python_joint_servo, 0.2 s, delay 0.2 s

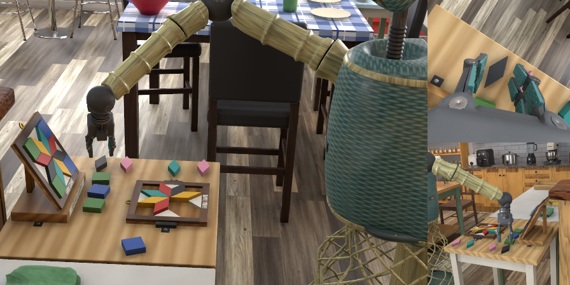R joints 115 17 38 80 102 68 124, 901 -212 68, 13 -41 -90, -95 -30 0, 53. Torso joints 596. Camera 440 1729 1021, 4 -90 -42, -100 -6 3
arm.servo_j([2.006, 0.305, 0.660, 1.404, 1.782, 1.188, 2.172])
arm.gripper.move(0.053)
torso.move(0.596)

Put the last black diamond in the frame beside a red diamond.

arm.servo_j([1.972, 0.311, 0.646, 1.390, 1.760, 1.156, 2.168])
